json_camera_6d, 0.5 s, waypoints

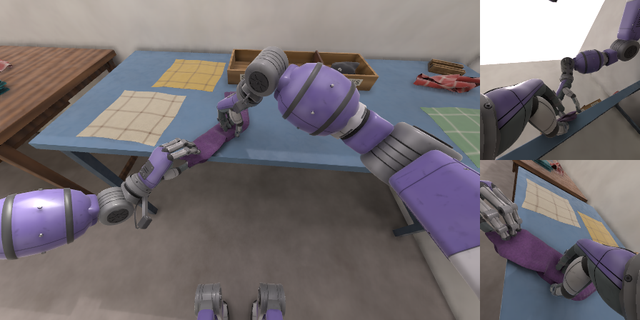R -26 -95 508, 5 62 78, -74 -50 44, 31, tips 15 24 124, 21 70 126, 4 70 125, -13 70 121. L -131 -10 456, 68 -26 69, -30 76 58, 22, tips 15 -28 124, 21 -66 125, 4 -66 125, -13 -63 122. Base. Head 0 54. Camera 374, 0 -59 -81
{"right": {"position": [-0.026, -0.095, 0.508], "rotation": [-0.668, 0.602, -0.438, -0.743, -0.502, 0.443], "gripper": 0.031, "thumb": [0.015, 0.024, 0.124], "index": [0.021, 0.070, 0.126], "middle": [0.004, 0.070, 0.125], "ring": [-0.013, 0.070, 0.121]}, "left": {"position": [-0.131, -0.010, 0.456], "rotation": [0.671, 0.599, -0.438, -0.296, 0.757, 0.582], "gripper": 0.022, "thumb": [0.015, -0.028, 0.124], "index": [0.021, -0.066, 0.125], "middle": [0.004, -0.066, 0.125], "ring": [-0.013, -0.063, 0.122]}, "base": [0.000, 0.000, 0.000], "head": [-0.001, 0.943]}

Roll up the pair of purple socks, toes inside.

{"right": {"position": [-0.026, -0.095, 0.509], "rotation": [-0.667, 0.602, -0.438, -0.743, -0.500, 0.445], "gripper": 0.032, "thumb": [0.015, 0.024, 0.125], "index": [0.021, 0.071, 0.126], "middle": [0.003, 0.070, 0.126], "ring": [-0.013, 0.070, 0.122]}, "left": {"position": [-0.133, -0.006, 0.459], "rotation": [0.671, 0.601, -0.435, -0.319, 0.763, 0.562], "gripper": 0.009, "thumb": [0.015, -0.035, 0.124], "index": [0.021, -0.057, 0.125], "middle": [0.004, -0.058, 0.125], "ring": [-0.013, -0.053, 0.122]}, "base": [0.000, 0.000, 0.000], "head": [-0.002, 0.942]}
